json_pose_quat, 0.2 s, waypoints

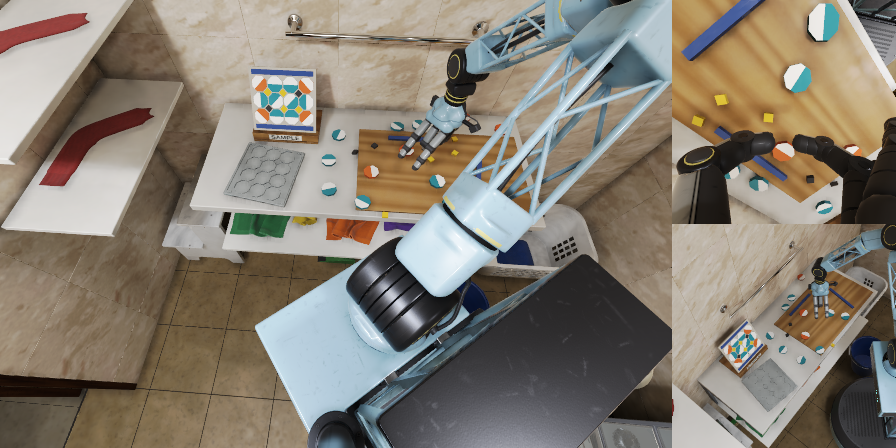R 418 -491 107, -1 5 -100, -10 99 5, 20, tips 0 -23 158, 30 125 157, 0 20 160, -30 125 157. Camera -5 167 877, 40 -26 -88, -55 -84 0
{"arm": {"position": [0.418, -0.491, 0.107], "rotation": [0.003, 0.050, -0.998, -0.027], "gripper": 0.020, "thumb": [0.000, -0.023, 0.158], "index": [0.030, 0.125, 0.157], "middle": [0.000, 0.020, 0.160], "ring": [-0.030, 0.125, 0.157]}}

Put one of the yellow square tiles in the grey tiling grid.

{"arm": {"position": [0.418, -0.491, 0.093]}}
